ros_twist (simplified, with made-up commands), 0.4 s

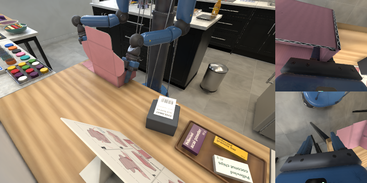R 355 -338 820, 0 34 -94, 0 94 34, 62. L 453 109 825, 46 -1 -89, 4 100 0, 14. Base. Camera 890 534 1293, -59 -44 -68, -62 79 2

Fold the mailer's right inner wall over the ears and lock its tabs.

right_twist: {linear: {x: 0.010, y: 0.036, z: -0.081}, angular: {x: 0.00, y: 0.00, z: 0.00}}
right_gripper: {position: 0.062}
left_twist: {linear: {x: 0.000, y: 0.000, z: 0.000}, angular: {x: 0.00, y: 0.00, z: 0.00}}
left_gripper: {position: 0.012}
cmd_vel: {linear: {x: 0.000, y: 0.000}, angular: {z: 0.000}}
